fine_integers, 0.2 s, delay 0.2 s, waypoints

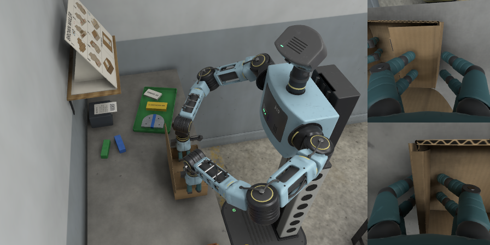R 445 -137 19, 0 -6 -100, 2 100 -6, 26, tips 19 -21 131, 19 21 132, -19 21 132, -19 -21 131. L 449 71 93, 0 -24 -97, 3 97 -24, 42, tips 19 28 131, 19 -30 131, -19 -28 131, -19 28 131. Base. Camera 624 831 1249, -13 -69 -72, -98 20 -1
44459,-13688,1947,-294,-31389,917,2558,1876,-2077,13076,1857,2101,13163,-1857,2088,13154,-1857,-2062,13093,44855,7085,9293,-402,-31174,3747,4195,1854,2818,13085,1857,-2996,13095,-1857,-2792,13078,-1857,2836,13125,0,0,0

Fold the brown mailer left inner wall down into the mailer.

44450,-13677,1300,-324,-31467,1114,3061,1898,-2045,13076,1857,2676,13373,-1857,2933,13324,-1857,-2033,13107,44919,6827,7120,-317,-31420,1159,4046,1854,2822,13081,1857,-2855,13060,-1857,-2829,13084,-1857,2844,13119,10,19,4
